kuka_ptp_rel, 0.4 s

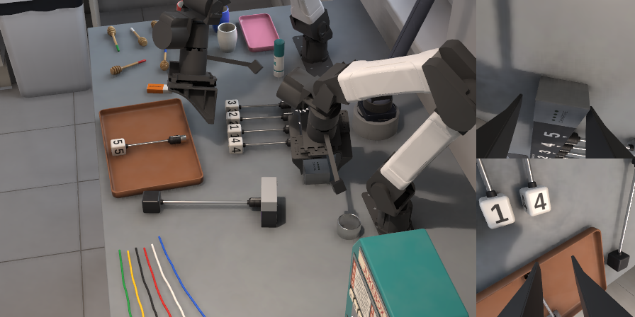R joints 34 19 95 41 74 42, 367 -5 83, 18 44 -88, 3 89 45, 34. L joints 47 -26 145 45 70 -48, 168 146 31, -7 -42 -91, 99 -14 -1, 69. Camera 532 1309 1115, -13 -74 -66, -98 18 -2

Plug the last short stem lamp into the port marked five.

R: PTP_REL {A1 -6.13, A2 15.14, A3 -18.62, A4 5.86, A5 -1.16, A6 -8.90}
L: PTP_REL {A1 -0.01, A2 0.00, A3 0.01, A4 0.02, A5 -0.06, A6 -0.09}
